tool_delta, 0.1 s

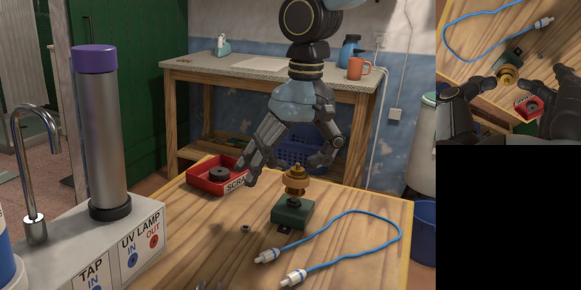R 156 315 659, 0 100 0, -99 0 -17, 38, tips 0 -34 158, 30 98 175, 0 27 160, -30 104 173. Camera 429, 1 38 93, 100 -2 0

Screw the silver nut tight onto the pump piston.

R505519477500500511508t500497500i500517490m500505500r500511492
